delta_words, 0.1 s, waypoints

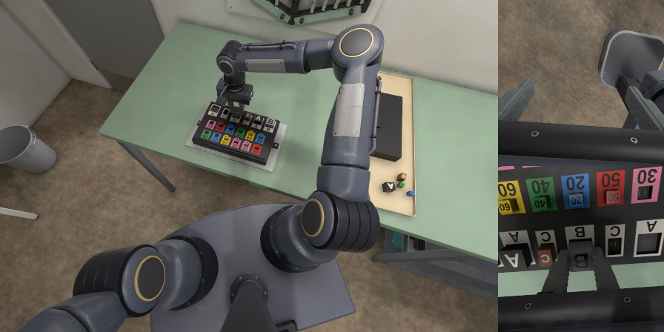R -44 664 516, 1 100 0, -95 1 32, 27. L -496 388 15, 0 100 0, 94 0 35, 110. Base. Head -15 66. Camera 744, 0 91 40, 100 0 0

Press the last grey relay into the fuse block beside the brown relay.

R down 14 cw 1 close 26 L right 0 cw 1 B500500500 E502499
